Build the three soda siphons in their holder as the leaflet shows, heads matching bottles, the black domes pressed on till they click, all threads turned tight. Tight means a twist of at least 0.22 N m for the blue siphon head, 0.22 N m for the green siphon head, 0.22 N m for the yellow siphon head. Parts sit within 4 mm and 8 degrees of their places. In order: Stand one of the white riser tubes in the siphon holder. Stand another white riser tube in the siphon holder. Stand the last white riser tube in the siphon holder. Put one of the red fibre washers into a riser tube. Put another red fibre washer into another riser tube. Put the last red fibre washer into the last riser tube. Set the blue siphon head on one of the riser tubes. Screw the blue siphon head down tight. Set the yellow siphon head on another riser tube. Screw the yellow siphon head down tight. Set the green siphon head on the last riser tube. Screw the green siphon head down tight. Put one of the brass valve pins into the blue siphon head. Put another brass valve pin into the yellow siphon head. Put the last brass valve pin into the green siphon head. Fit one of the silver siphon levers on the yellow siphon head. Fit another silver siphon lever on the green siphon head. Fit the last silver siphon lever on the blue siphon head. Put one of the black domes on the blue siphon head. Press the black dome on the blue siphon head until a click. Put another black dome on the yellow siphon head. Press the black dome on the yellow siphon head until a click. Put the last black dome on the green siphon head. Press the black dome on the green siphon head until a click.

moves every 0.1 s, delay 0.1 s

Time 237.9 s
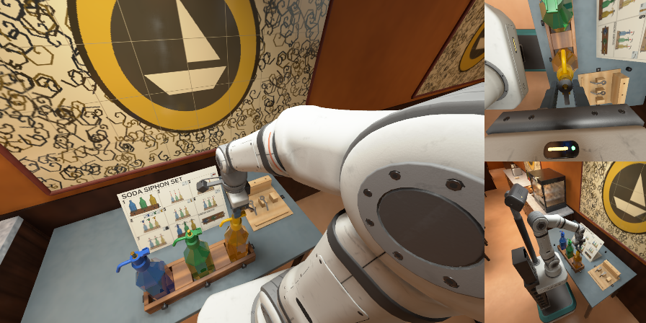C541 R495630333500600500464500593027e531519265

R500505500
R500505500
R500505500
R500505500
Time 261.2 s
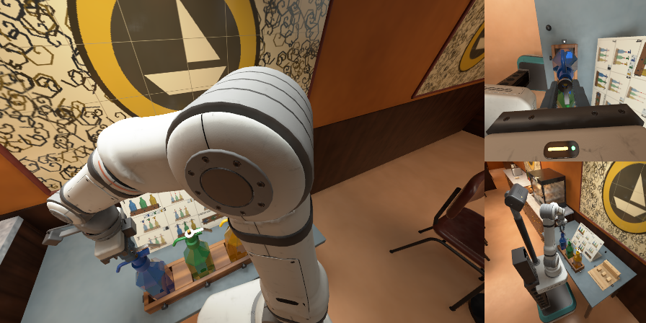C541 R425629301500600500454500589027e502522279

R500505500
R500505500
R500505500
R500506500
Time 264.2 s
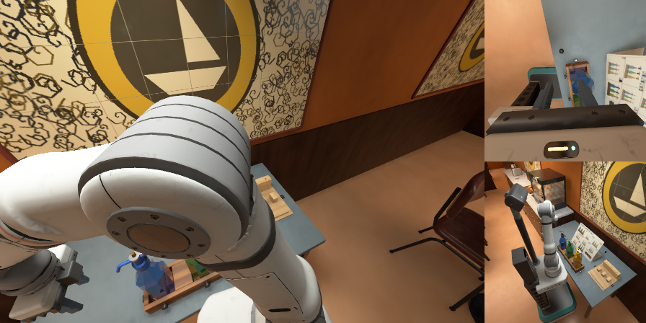C541 R408631276500600500465500594045e490526273

R496553495500504500500
R497554496500504501500
R497554496500504501500
R496554495500504500500
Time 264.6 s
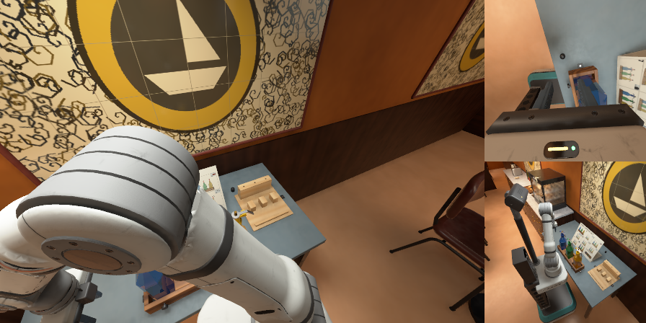C541 R406653274500600500471500596045e478532273

R496554495499504500500
R497553496499505500500
R497552496500505501500
R497551496500504501500
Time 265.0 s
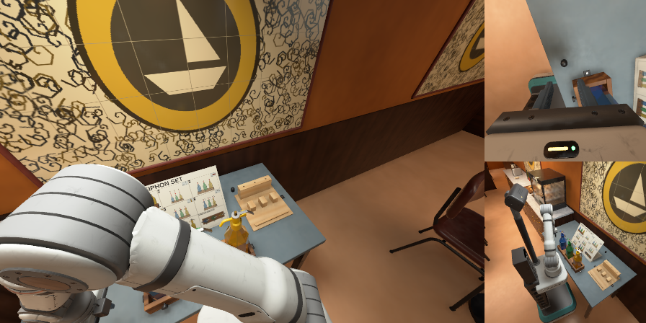C541 R404676272500600500478500598045e463542272

R497547496500503500500
R498540497500503500500
R499531498
R500522499
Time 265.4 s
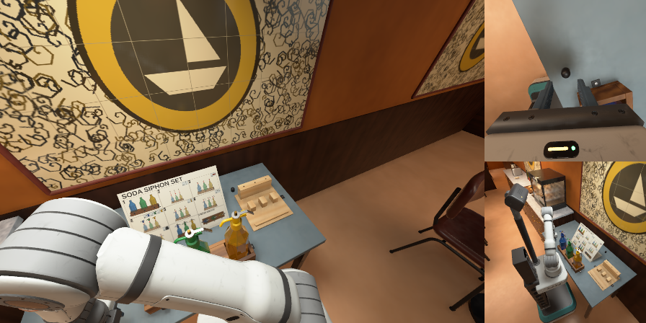C541 R404695271500600500483500598045e451554271

R500514500
R500507500
R500502500
hold
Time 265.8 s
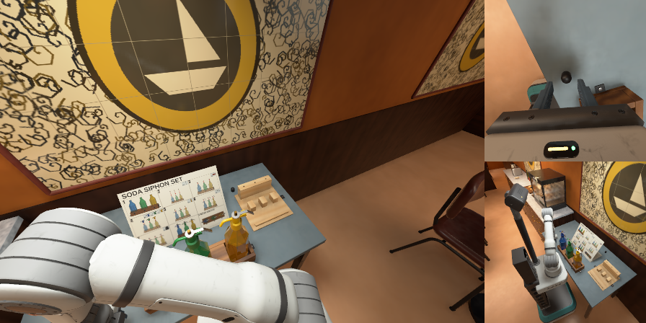C541 R403700271500600500483500598045e447559271

R500500500
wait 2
R500504501
R500509501
R500516501
R499519501
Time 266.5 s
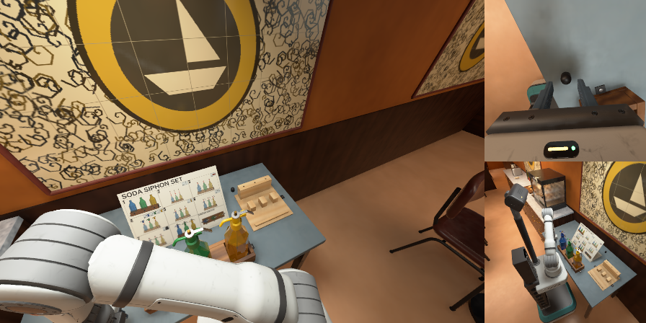C541 R403702271500600500483500598045e446560271

R499519501
R499516501
hold
R500503500
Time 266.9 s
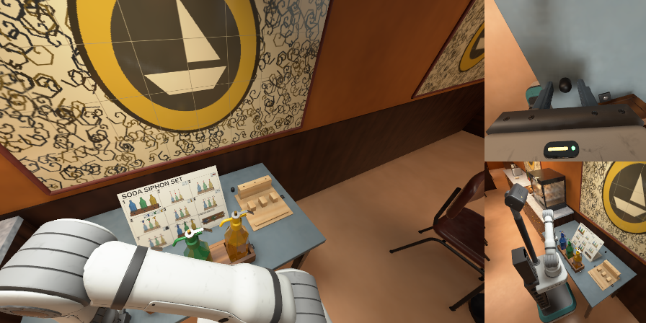C541 R403710271500600500483500598045e442566272

hold
R500500500500500500469
hold
hold
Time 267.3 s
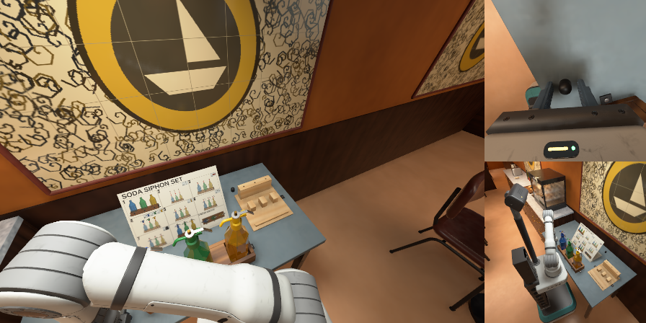C541 R403710272500600500483500598045e441566272

hold
hold
hold
hold
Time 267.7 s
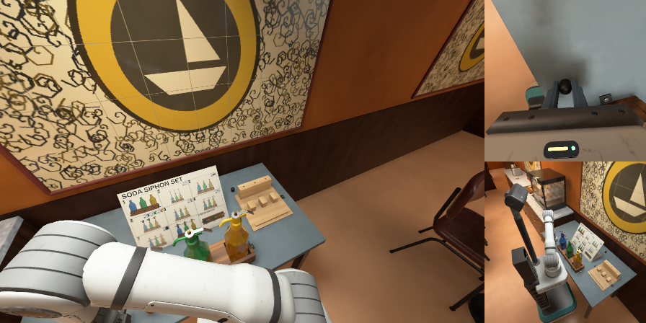C541 R403710272500600500483500598022e441566272

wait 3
R500493500
R500484500
R501472500
R501463500
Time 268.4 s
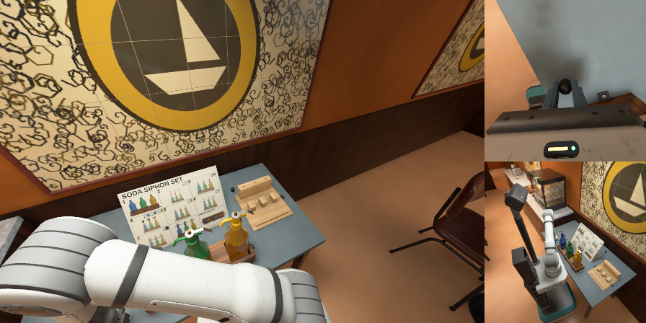C541 R403706272500600500483500598022e443564272

R500453500
R500447500
R501444500
R501444500
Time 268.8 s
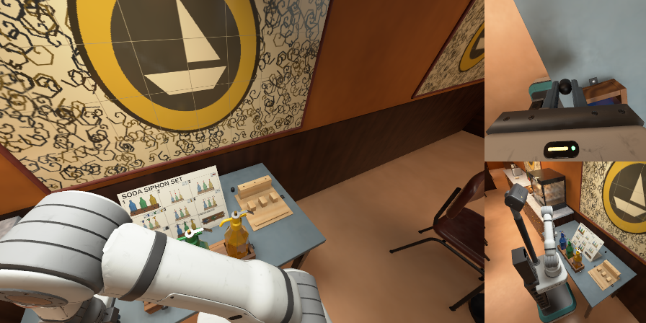C541 R403686272500600500483500598022e453551272

R500444500
R500444500
R500444500
R500444500
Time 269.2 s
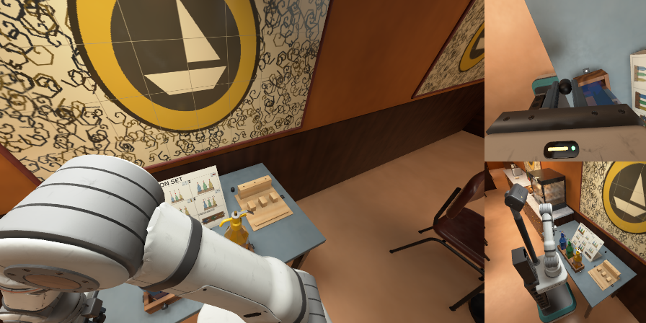C541 R403662271500600500482500598022e467538272

R501444500
R501444501
R503446504
R507450509
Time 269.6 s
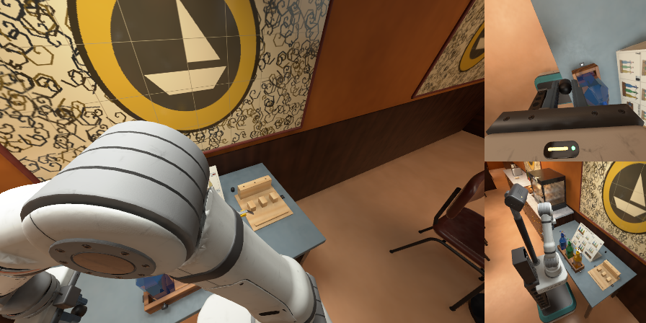C541 R403638272500600500482500598022e481530272

R513460517
R518469525
R525481533
R530490539
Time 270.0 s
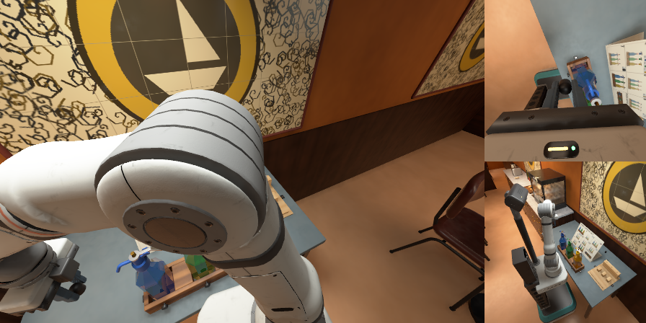C541 R409622280500600500482500598022e492525274

R531496540
R528500537
R522504530
R517508522
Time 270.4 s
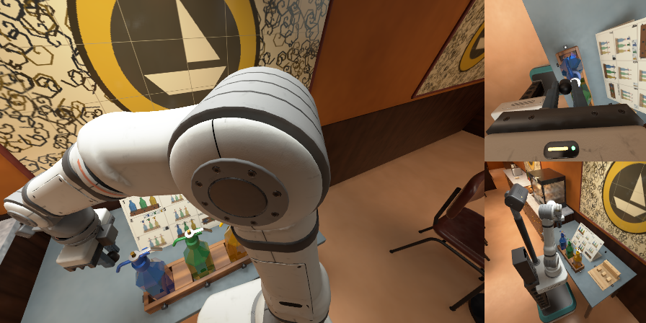C541 R420621294500600499482501598022e503522277

R510512513
R505515507
R501511502
R500505500
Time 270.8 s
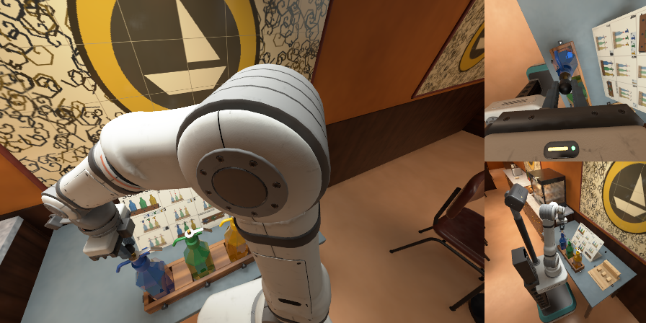C541 R425626301500600500482500598022e504521278

hold
R500500500
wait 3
R499501500
R499502500
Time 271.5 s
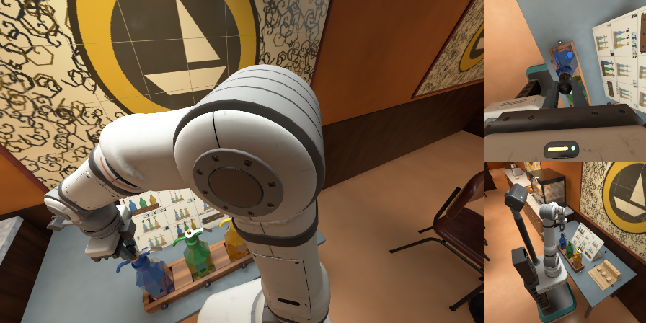C541 R425627301500600500482500598022e503522279

R499503500
R500504500
R501505500
R500506500
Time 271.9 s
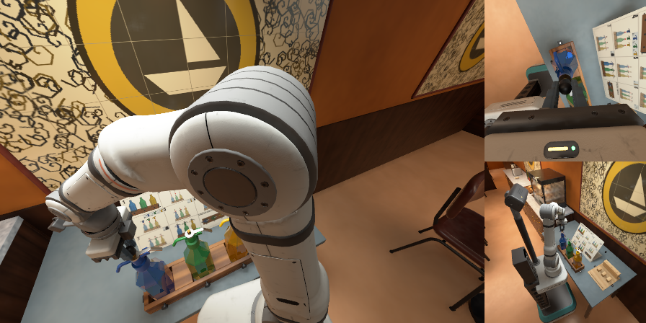C541 R425628301500600500482500598022e502522279

R500505500
R500505500
R500505500
R500505500
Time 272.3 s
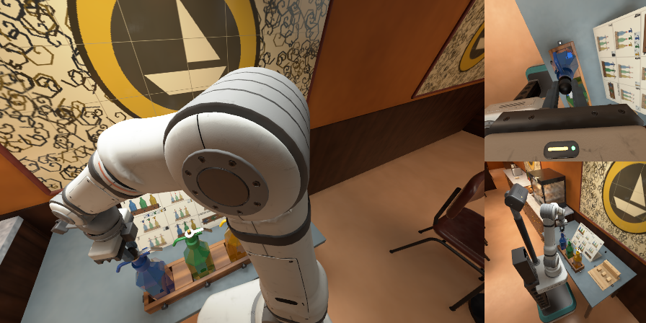C541 R425631301500600500482500598022e501522279

R500505500
R500505499
R500504500
R500500500
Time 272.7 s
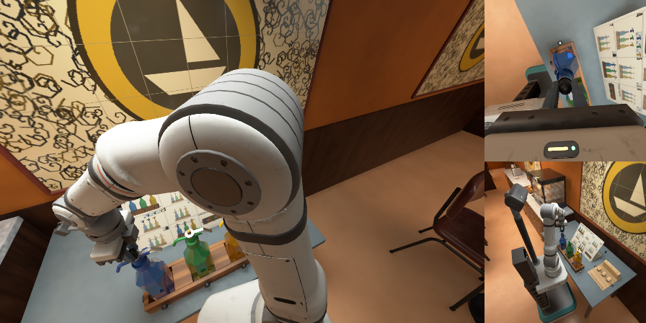C541 R425632301500600500482500598022e500522279

hold
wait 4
R500503500
R500505500
R500508500
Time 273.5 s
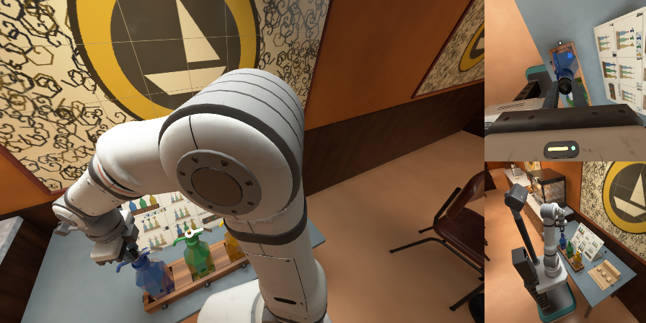C541 R425632301500600500482500598022e500522279

R500510500
R500511500
R500511500
hold
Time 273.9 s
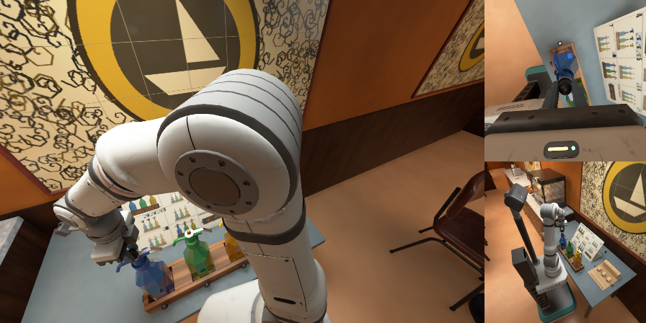C541 R425633301499600500482500598023e499523280

hold
hold
R501505500
R501501500
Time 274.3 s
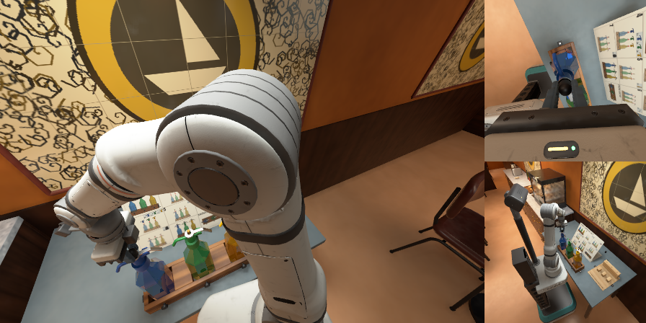C541 R425633301499600500482500598022e499523280

R501500500
hold
hold
R500500500500500500514
hold
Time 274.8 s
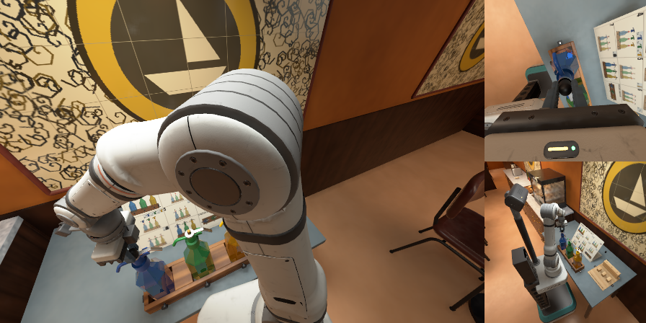C541 R425633301500600500482500598022e500522279

hold
hold
R500499500
R500493500
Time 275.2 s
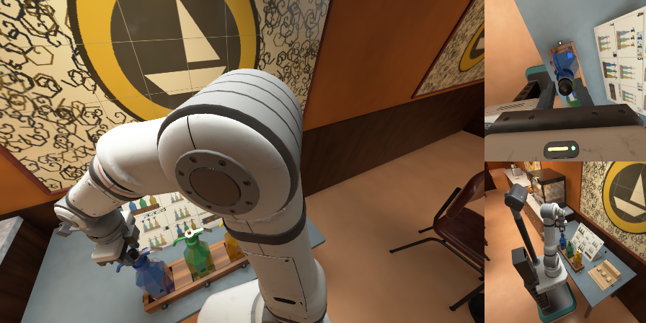C541 R425633301500600500482500598036e500522279

R500486500
R501482500
R501483500
R500490500
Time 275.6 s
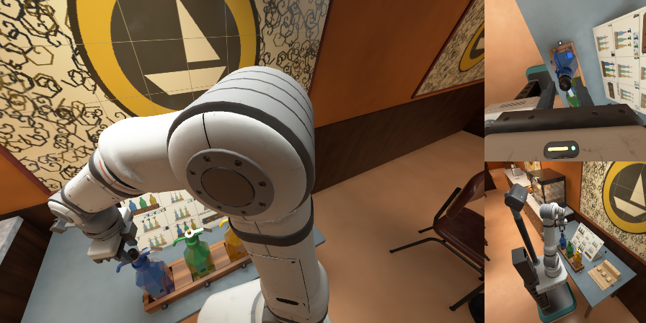C541 R425628301500600500482500598036e502522279

R500496500
hold
R500500500501500500464
hold
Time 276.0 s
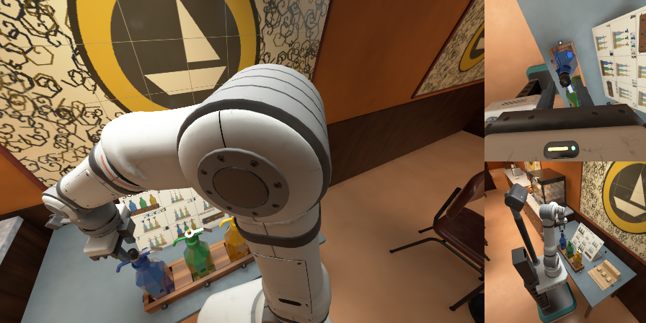C541 R425625301500600500482500598036e504521278

hold
hold
hold
hold
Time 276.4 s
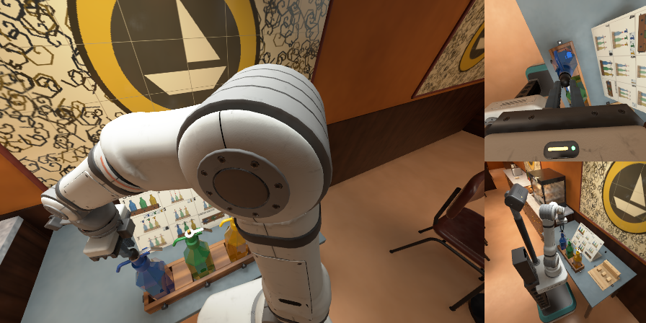C541 R425626301500600500482499598011e504521278

hold
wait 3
R500501500
R500503500
R500504500
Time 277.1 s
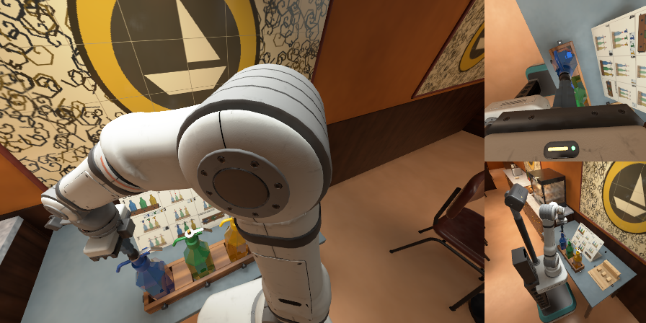C541 R425626301500600501482499598000e504521278

R500505500
R500505500
R500500500
hold
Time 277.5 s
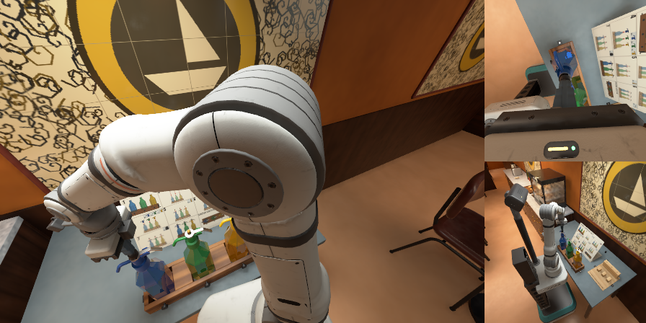C541 R425627301499600501482499598000e503522278

hold
hold
hold
hold
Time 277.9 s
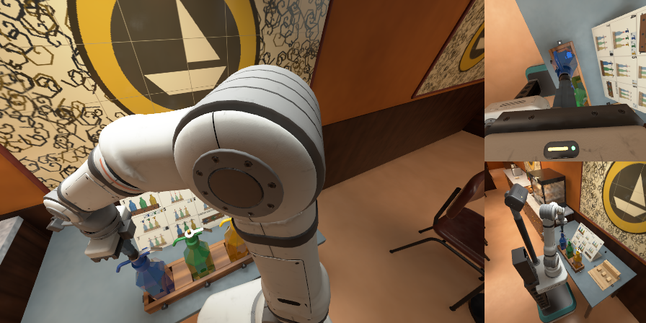C541 R425627301500600501482499598000e503522278

hold
R501502500
R501505500
R501508500
R501510500499500499500
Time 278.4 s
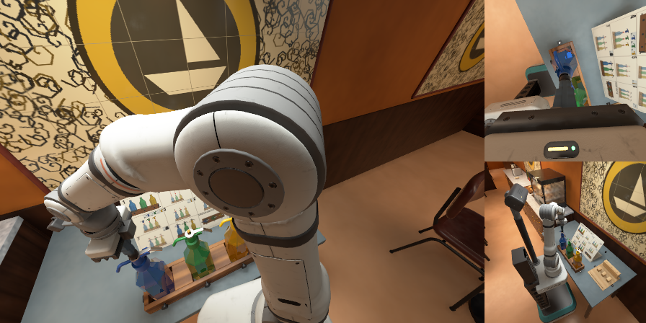C541 R425627301499600501482499598000e503522278

R501513500
R501514500
R501514500
R501515500
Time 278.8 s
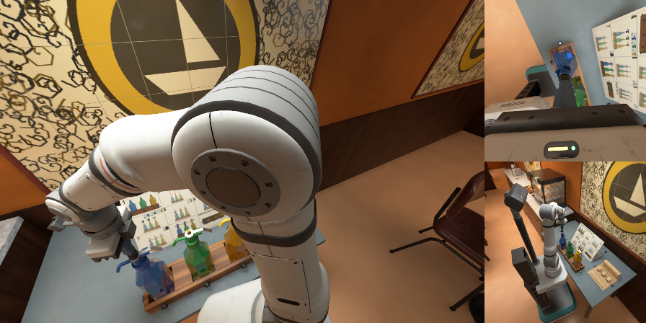C541 R425628301499600500482500598000e502522279

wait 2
R501510500
R501506500
R501502500
R501499500500500499535
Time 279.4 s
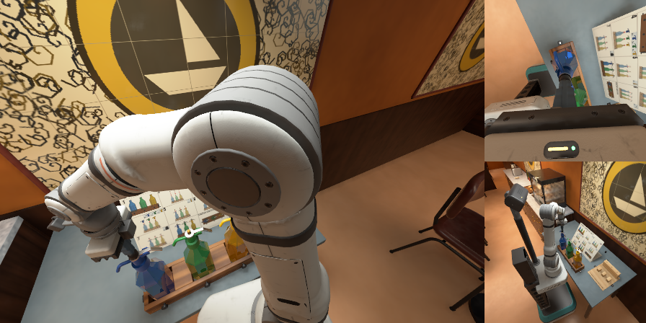C541 R425627301500600500482500598000e503522279

R501498500
hold
hold
hold
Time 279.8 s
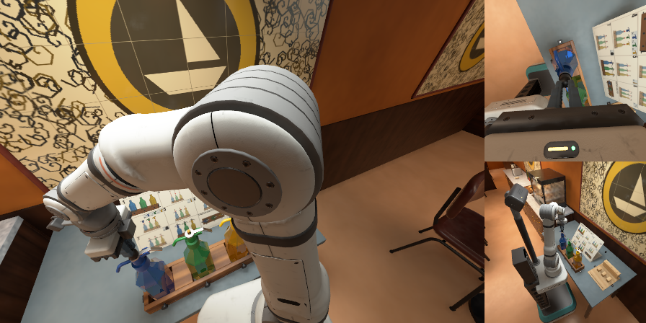C541 R425627301501600500482500598015e503522279

hold
hold
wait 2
R500504500
R500508500
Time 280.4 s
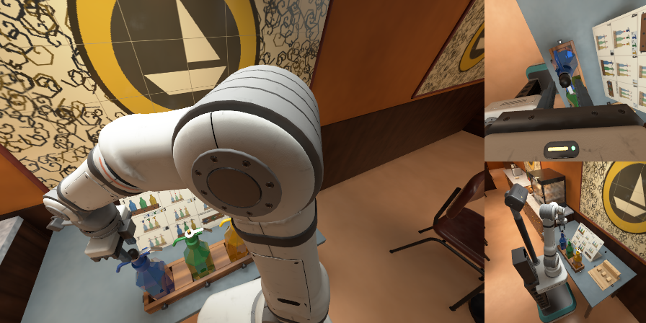C541 R425627301500600500482500598035e503522279

R500512500
R501512500
R501508500
R500503500
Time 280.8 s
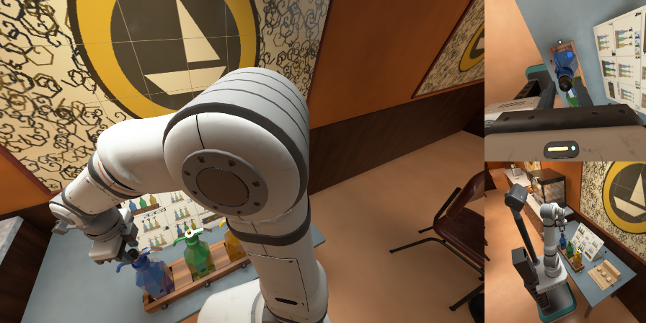C541 R426631301500600500482500598035e501522279

hold
R500500500500500500479
hold
hold
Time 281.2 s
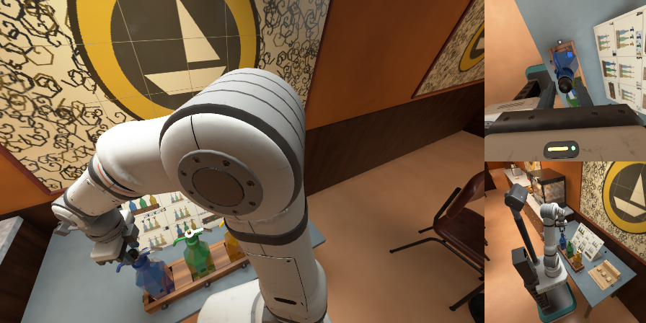C541 R426632301501600500482500598035e500522279

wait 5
R500499500
R500498500
hold
hold
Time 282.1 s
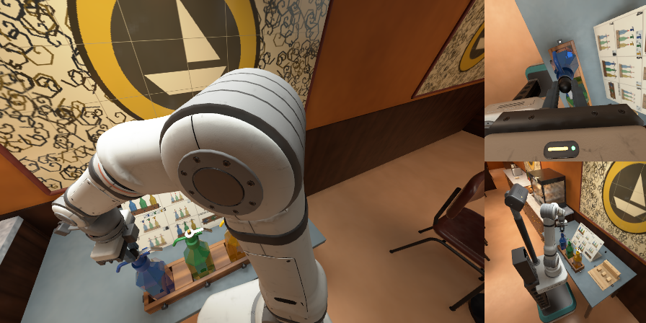C541 R426632301501600500482500598022e501522279

hold
R500500500
hold
hold
hold
R500500500500500500516
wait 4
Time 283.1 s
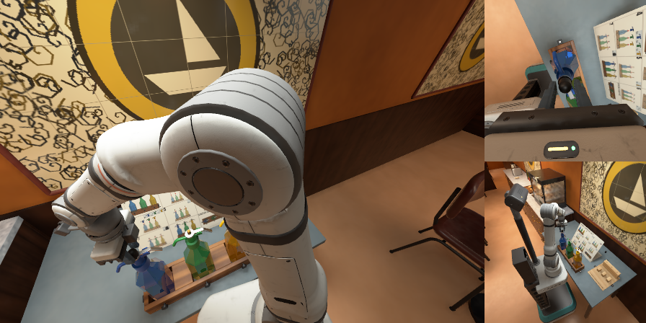C541 R426632301501600500482500598036e500522279

hold
R500497500
R500489500
R501482501500500501506
R504477504
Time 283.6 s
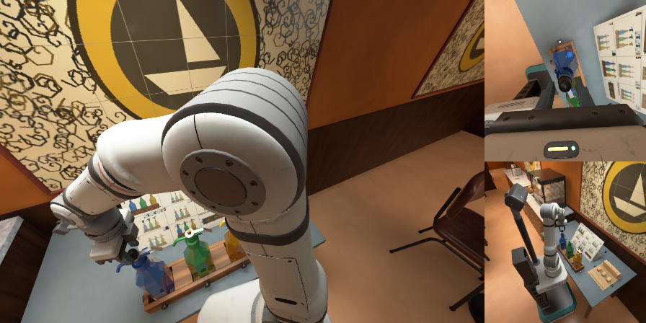C541 R426630301501600500482500598038e501522279

R507478511
R512485521500500501500
R519494530500500502500
R525498540500500503500
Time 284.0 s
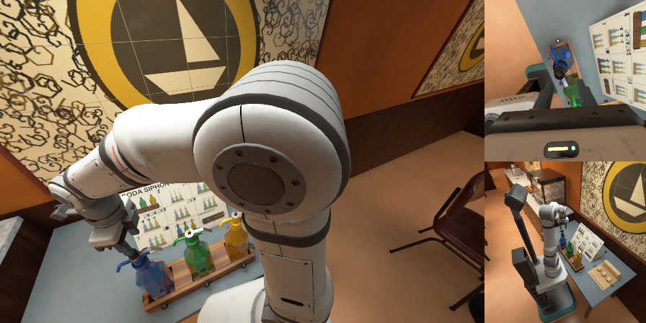C541 R428622306499600500482500598044e507521279

R528499546500500503500
R530500548500500502500
R530501548500500502500
R530500549500500503500
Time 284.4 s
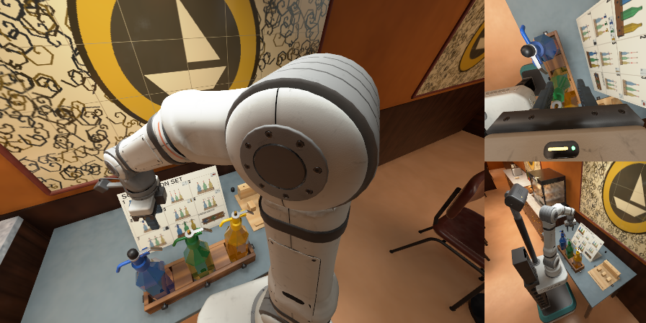C541 R439621324495600499482500598044e513520280

R531500549500500503500
R531500549500500503500
R530500549500500503500
R530500549500500503500
